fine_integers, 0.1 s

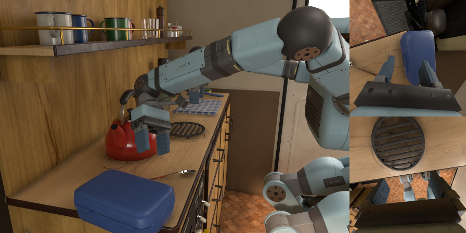R 593 68 947, 0 0 -100, 0 -100 0, 94. L 604 578 933, -27 58 -77, 50 77 39, 58. Camera 381 1182 1212, 25 -92 -29, -96 -27 0
59260,6847,94742,-31412,8,1,9400,60385,57774,93343,-5956,-25449,-7354,5813

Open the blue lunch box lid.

59271,6880,94709,-31418,5,1,9400,61182,60322,93677,-8785,-25411,-6523,8796
